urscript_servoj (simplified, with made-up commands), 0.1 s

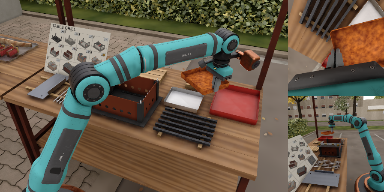R joints 27 24 65 0 91 -3, 803 -371 174, 0 1 -100, 40 92 1, 3. Base. Camera -106 -711 796, 62 52 -59, 64 -77 0
servoj([0.4651, 0.4111, 1.1399, 0.0059, 1.5904, -0.0532])
rq_move(249)
set_base([0.000, 0.000, 0.0000])

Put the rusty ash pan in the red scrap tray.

servoj([0.4762, 0.5514, 1.0059, 0.0082, 1.5822, 0.4310])
rq_move(254)
